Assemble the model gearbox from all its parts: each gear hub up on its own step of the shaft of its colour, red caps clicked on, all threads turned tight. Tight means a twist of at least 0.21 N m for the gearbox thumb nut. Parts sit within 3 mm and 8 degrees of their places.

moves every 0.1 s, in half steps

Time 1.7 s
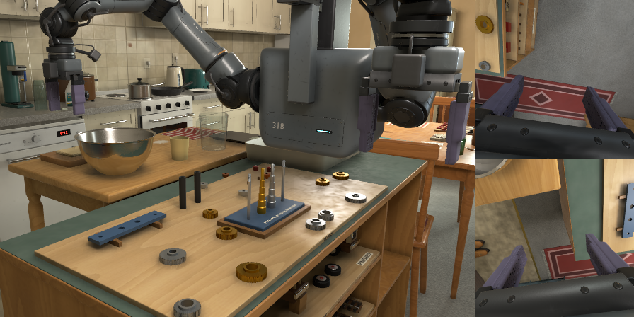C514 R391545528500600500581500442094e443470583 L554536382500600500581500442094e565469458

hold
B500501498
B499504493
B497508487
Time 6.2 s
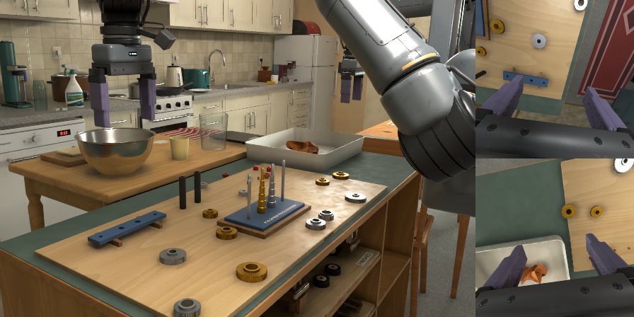C514 R595545604500600500443500418094e651470553 L451536440500600500443500418094e527469430

R504500500
R509502501499500502500
R518506501497502505500
R528508500496502507500
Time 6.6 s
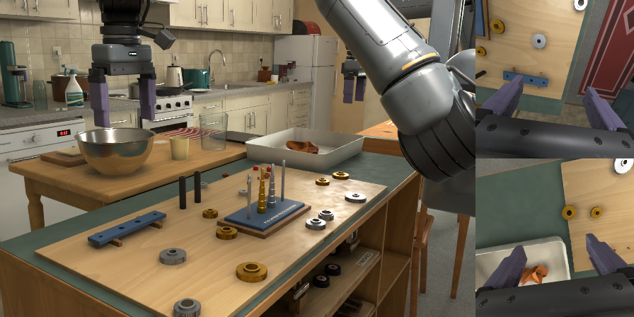C514 R597545604498600499442498418094e654471553 L451536440500600500443500418094e527469430

R534512497494502506500
R537518496493502508500
R537524492491502511500e558524504
R539530485489502515500e564532505
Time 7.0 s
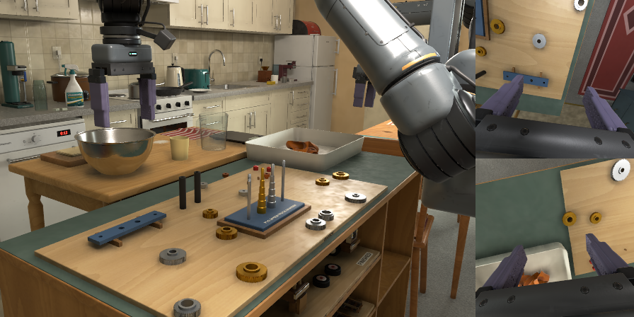C514 R606550603490599493441488420094e665476554 L451536440500600500443500418094e527469430

R535536479486500515500
R526544471485496517500
R514550464484494519500
R503554455483490520500
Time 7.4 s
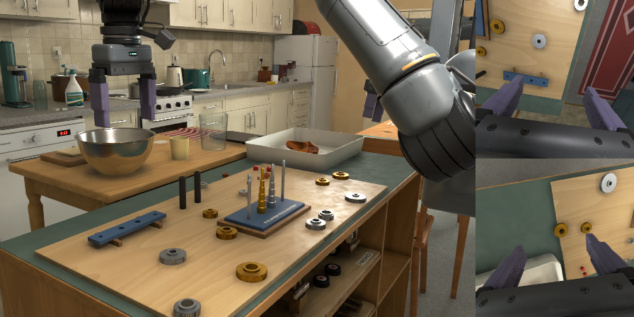C514 R611560596477595481447471420094e681488557 L451536440500600500443500418094e527469430

R490554446483486520500
R475552436484482523500
R457548426483478525500e532590521
R444542417485474526500e515596525
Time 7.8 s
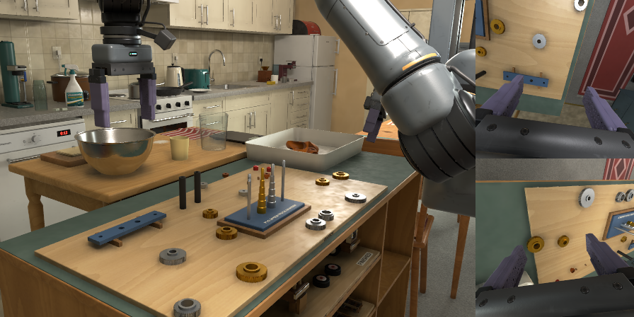C514 R604571581464587465466453418094e690506560 L451536440500600500443500418094e527469430

R435534409485470526500e500594528
R429522400487466527500e483594529
R425512394491464527500e471588529
R426502389494460526500
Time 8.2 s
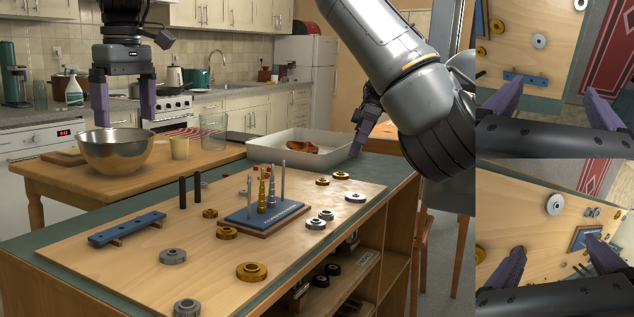C514 R587576558459575448499443418094e688527567 L451536440500600500443500418094e527469430

R430490385495458525500
R438484385498458524500e439554529
R447480388500458523500e434540526
R460478391504460521500e428536525
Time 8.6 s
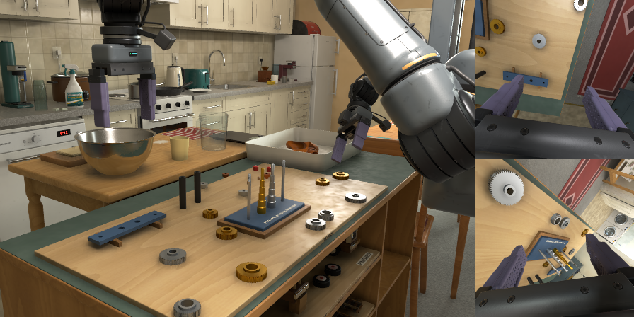C514 R574572532466568435536446424094e674539574 L451536440500600500443500418094e527469430

R470478397505462519500e430522521
R479480405506462517500e433510516
R487482416507464516500e435504513
R495486425508468514500e438504510
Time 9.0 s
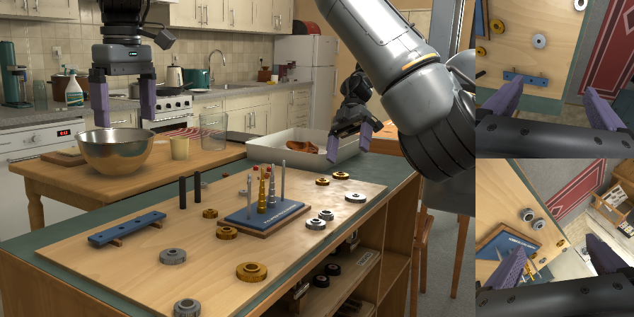C514 R570568512477568431562456435094e658542578 L451536440500600500443500418094e527469430

R501488436509472512500e448498506
R502492448508476510500e453492505
R503494460505482507500e463494504
R505496468504486505500e474494501
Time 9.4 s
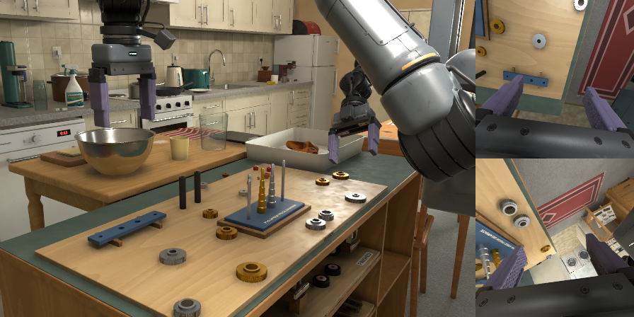C514 R570567501483571431575464445094e647542579 L451536440500600500443500418094e527469430

R503498479502490504500e483492502
R502498489e493498500
hold
R500500500500500500500
hold
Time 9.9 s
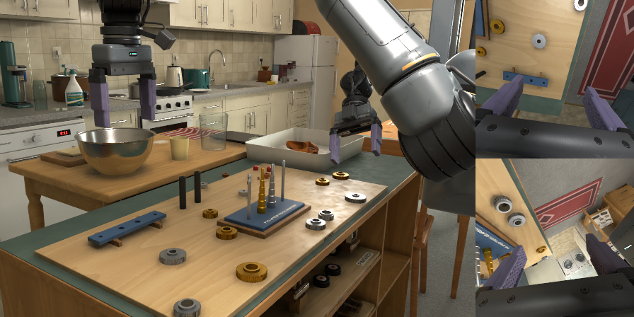C514 R571566499485571432578466447094e645541579 L451536440500600500443500418094e527469430

hold
hold
R499500497502498501500
R496500491502496501500
R492502482503492502500e469494501
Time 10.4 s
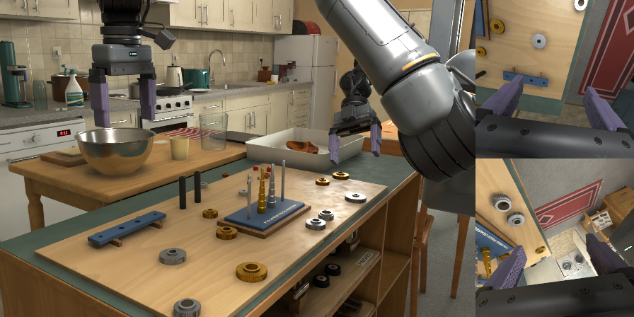C514 R570566498485572432578466448094e643541579 L451536440500600500443500418094e527469430

R490504473505488503500e461486500
R489506468507484504500e450482499
R488508461509482505500e438484496
R487510455513478505500e422476491
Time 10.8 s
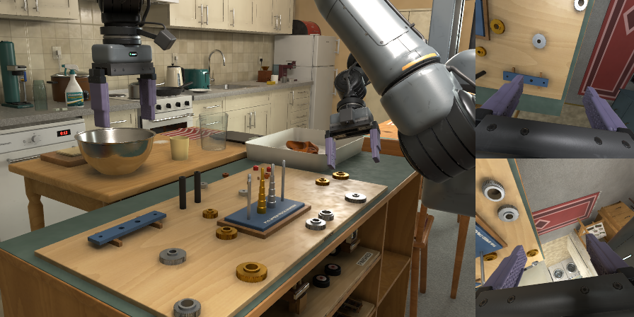C514 R568568489492576435586472457094e632538579 L451536440500600500443500418094e527469430

R489516452516476505500e416466486
R492520451520474505500e412454476
R492526454525472505500e408442467
R496534459529472505500e409436458
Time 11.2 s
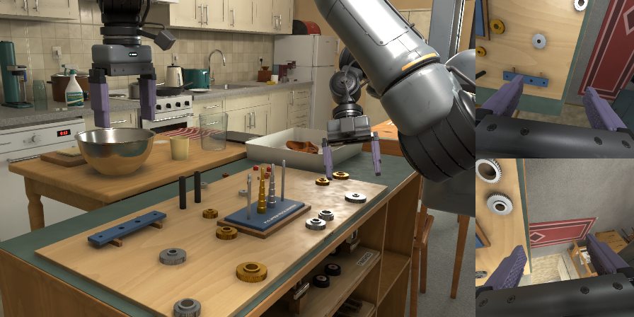C514 R566573479502586449594481472094e612528574 L451536440500600500443500418094e527469430

R499538467534472506500e411430450
R499542478535470507500e418424438
R498546492540472507500e426416429
R497548505543474506500e434416422
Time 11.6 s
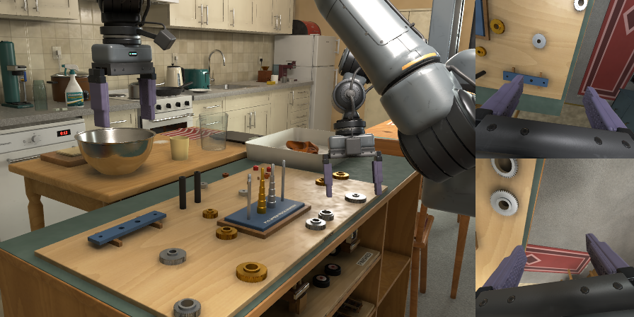C514 R565583475506597477599491490094e593511561 L451536440500600500443500418094e527469430

R495546520544476507500e444418414
R491542534544478507500e456422409
R488536544544480507500e465430410
R484528551544484507500e471438411
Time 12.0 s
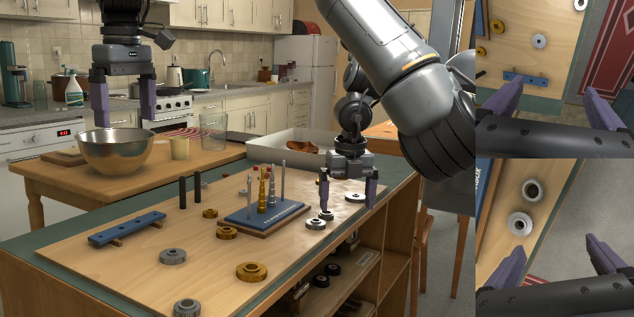C514 R564591482503600507600497503094e583494542 L451536440500600500443500418094e527469430

R482518554542486508500e479446416
R482510554537488508500e486456425
R483504553532490505500e493464433
R484500546527492504500e496472444
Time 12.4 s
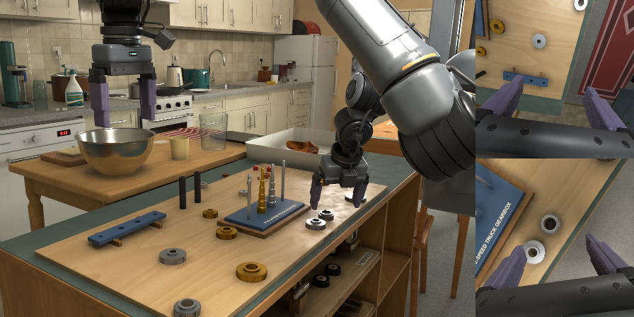C514 R559594495496592538599499513094e579484525 L451536440500600500443500418094e527469430

R488498537520494505500e497480457
R490496524514496504500e498486468
R495498513508498502500
hold
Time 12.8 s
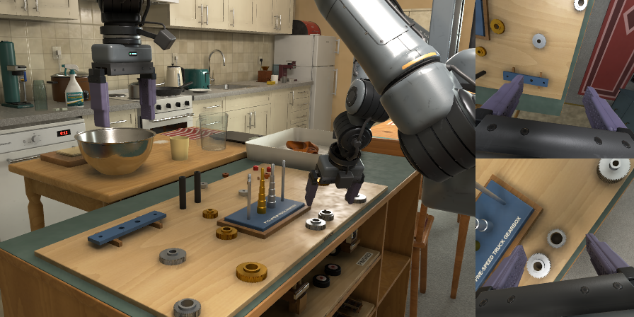C514 R557594500492588546599500516094e578481518 L451536440500600500443500418094e527469430

hold
hold
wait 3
Re494496494 Le500492507
Re488494493 L500502500e502488513
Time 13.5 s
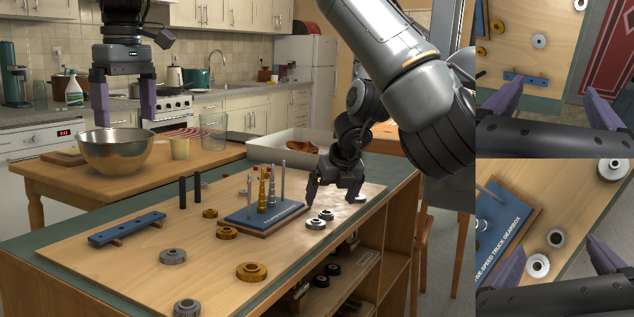C514 R558594500492588546599500516094e578480517 L451536440500600500443500418094e527468430

Re487494495 Le501488514
R500502500e487496495 Le501490514
Re487494495 Le501488514
Re485494494 Le500486516
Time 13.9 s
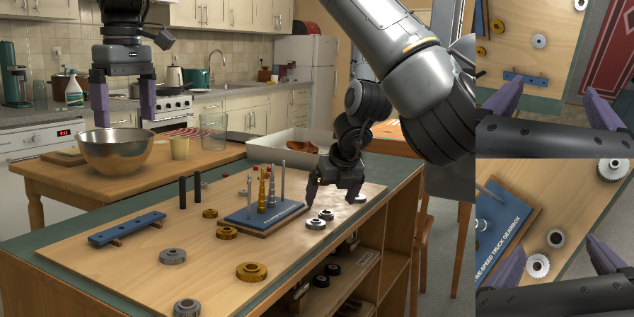C514 R558594500493588546599500516094e575479516 L451536440500600500443500418094e528465434

Re483492493 Le500484516
Re483492493 Le500482516
Re482494492 Le499480518
Re482492492 Le499480518
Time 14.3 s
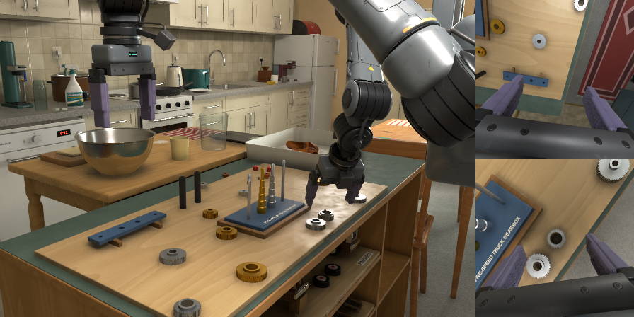C514 R558594500493588546599500515094e572477515 L451536440500600500443500418094e527461437

Re481492489 Le496478519
R500502500e481492489 Le496478519
Re481492489 Le496478519
Re483492490 Le497478517
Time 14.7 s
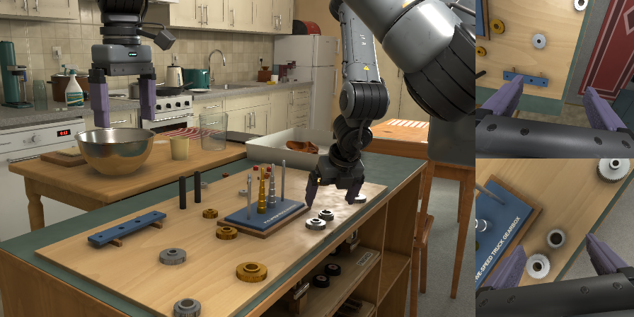C514 R558594500493588546599500516094e567475513 L451536440500600500443500418094e527456441

Re484492491 Le495478516
Re484494491 Le495478516
Re485494489 Le494478515
Re485494489 Le495478513
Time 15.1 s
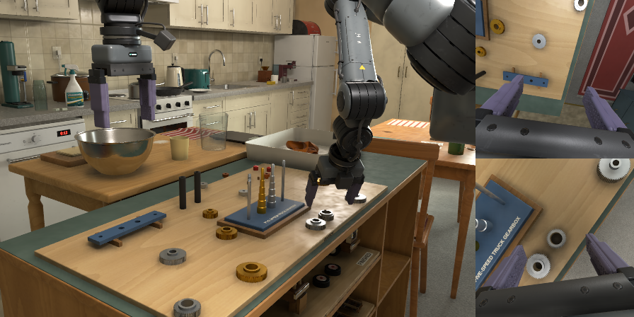C514 R558594500493588546599500515094e564473511 L451536440500600500443500418094e526451445

Re487494490 Le495478513
Re487494490 Le493480512
Re489494491 Le493480512
Re490494489 Le492478509
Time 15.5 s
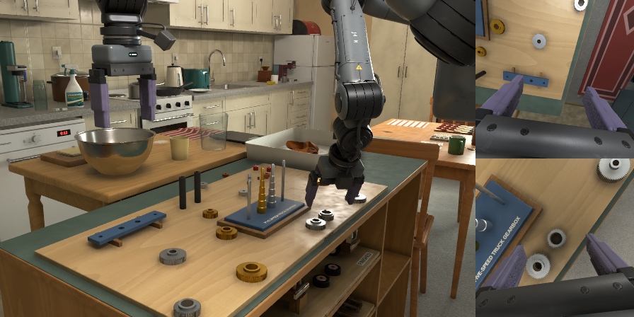C514 R558594500493588546599500515094e561472509 L451536440500600500443500418094e524447447

Re492494490 Le492478509
Re492494490 Le492480509
R500498500e493498496 Le492480509
Re495500501 Le490480508
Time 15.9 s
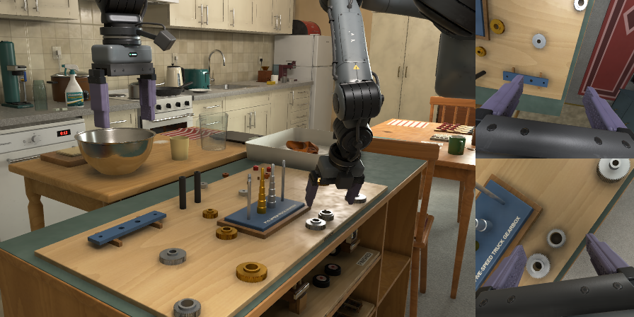C514 R558594500493588546599500516094e559471507 L451536440500600500443500418094e522442449

Re495502501 Le492480507
Re496504502 Le492480507
Re497502501 Le492480507
Re498500499 Le490480506
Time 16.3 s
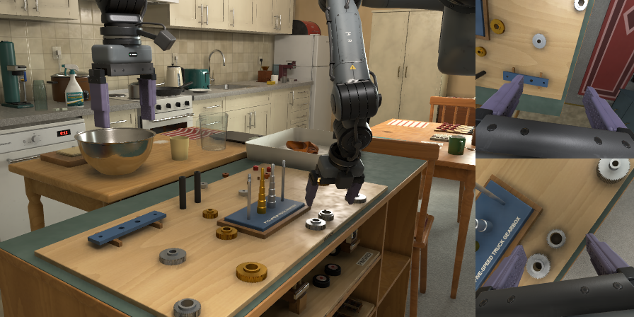C514 R558594500493588546599500515094e559471507 L451536440500600500443500418094e520437451

Re500500500 Le493484505
Re500500500 Le494486503
Re500500500 Le495488501
Re500498500 L500498500e496488502
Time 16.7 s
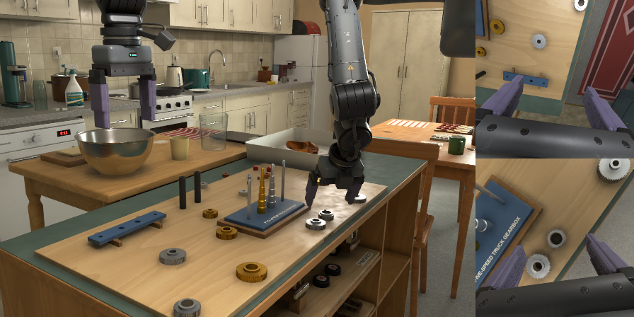C514 R558594500493588546599500516094e559471507 L451537440500600500443500418094e518434451

R500498500e502500501 Le496490502
Re502498501 Le496492502
L500498500
Re501500498 Le497494501
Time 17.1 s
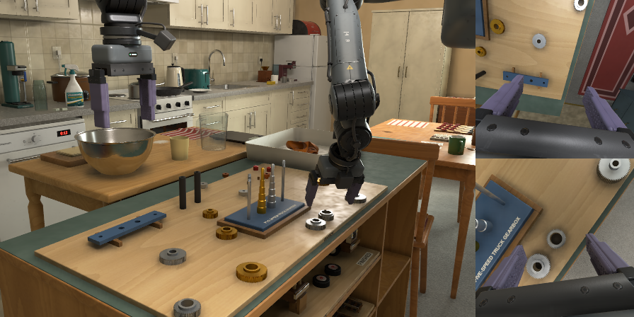C514 R558594500493588546599500515094e559471507 L451536440500600500443500418094e517433452

hold
hold
hold
hold
R500498500
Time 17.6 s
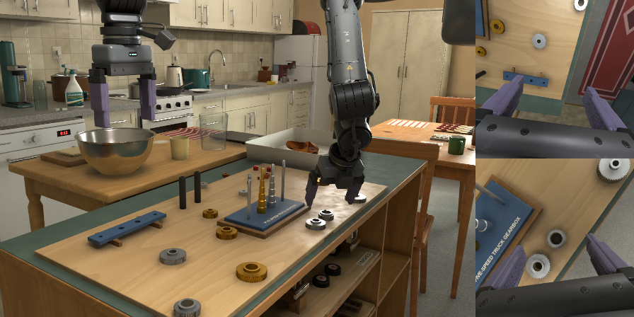C514 R558594500492588546599500516094e559471507 L451536440500600500443500418094e517432452

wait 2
L498500499
L495502493499498502500
L485508482497496505500
L474516469495496509500
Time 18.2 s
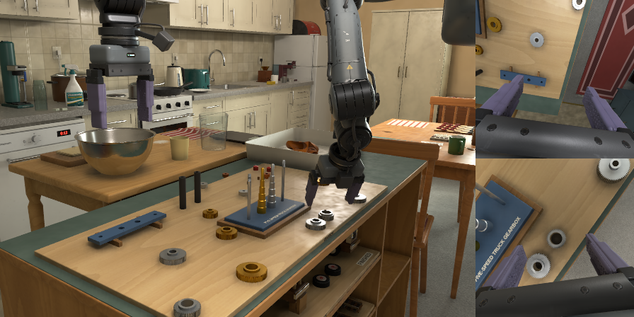C514 R558594500492588546599500516094e559471507 L450537438498600499444498417094e517433452

L464522454490494513500e489536507
L454524441488492516500e488548509
L445526428488492521500e486558508
L436524416483494525500e485564505
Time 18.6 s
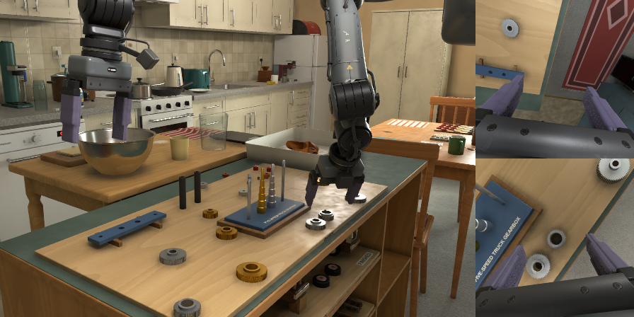C514 R558594500492588546599500516094e559471507 L439542425487599491449485415094e514443453

L430518410481496528500e486572504
L425512410480500530500e489578503
L423506413476506533500e495586504
L423498422476512533500e502590501
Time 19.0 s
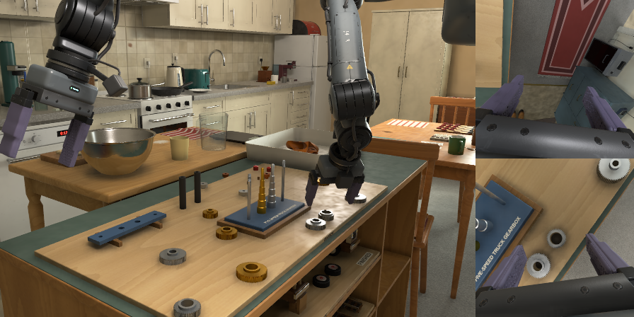C514 R557594500492588546599500516094e559470507 L423545405465591476455461419094e511460453

L425494438476520533500e504596498
L426490457476526530500e511594497
L432492481476532525500e516598493
L439492501478536522500e520596489
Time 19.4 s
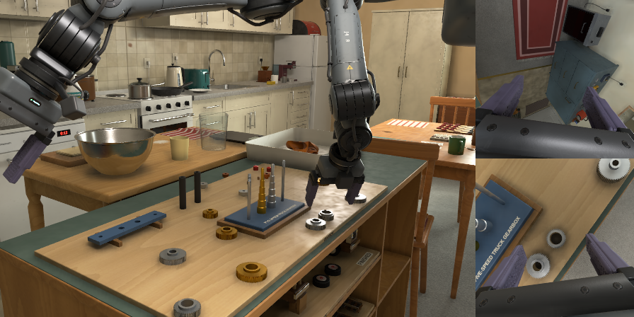C514 R558594500492588546599500516094e559471507 L407544395442576470453439437094e512481452

L448500525480542518500e527594486
L460512544481544512500e531588483
L475524559483544509500e532580484
L487534569486544504500e535574483
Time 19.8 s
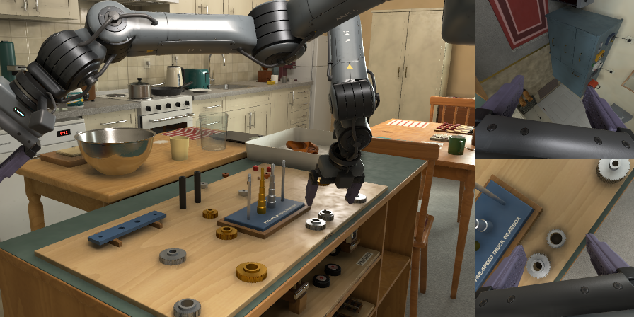C514 R557594500492588546599500516094e559470507 L398546404427566481443426464094e518500448

L501544574488542497500e534568481
L509546572489540496500e533558480
L516548565491534495500e531548483
L519544555494528494500e525538485
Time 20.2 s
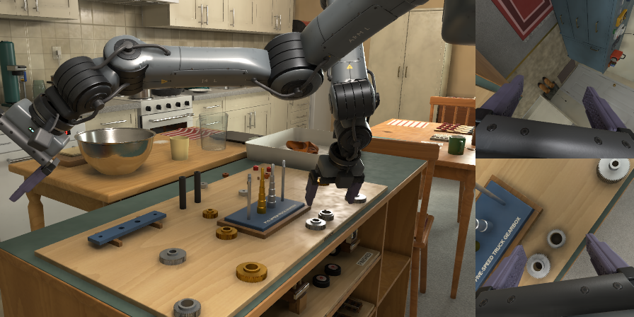C514 R558594500493588546599500515094e559470507 L399555418426567496434426486094e525512444

L519538546495524493500e521530487
L516528532496518495500e515522490
L510516518498510496500e510514494
L503506506
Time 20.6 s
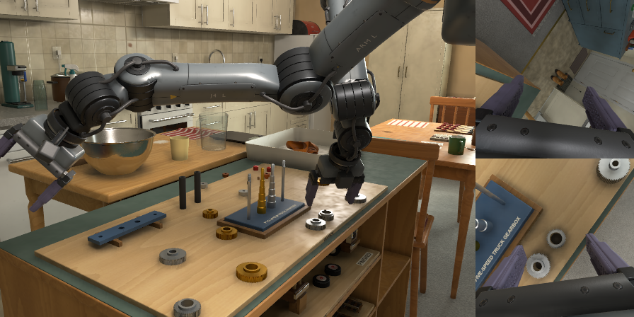C514 R558594500493588546599500516094e559470507 L403563427429570505430429500094e529518442

hold
hold
L501500498
hold
L501500498499500502500
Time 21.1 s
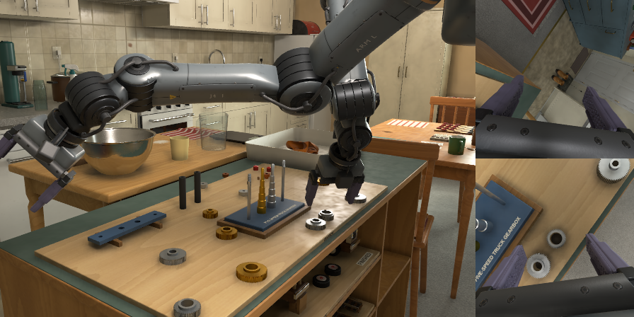C514 R558594500492588546599500516094e559470507 L403563427429570505429429500094e529518442

L501500494496502502500
L504500486494506503500
L504498477490510506500e515522483
L506498474486512508500e521532475
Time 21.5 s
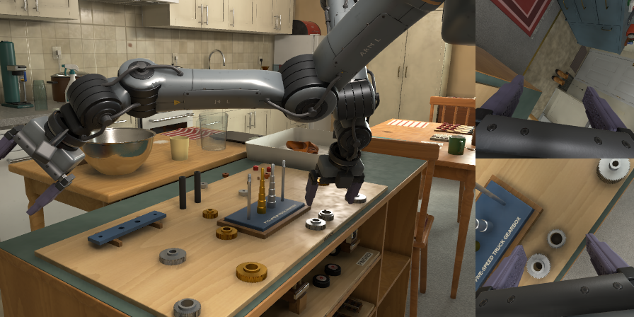C514 R557594500492588546599500515094e559470507 L404563425428569505432427507094e531520440

L511498469483516509500e528538472
L517496471481520509500e533542468
L525494473475526511500e540544463
L533494480471530511500e548548458
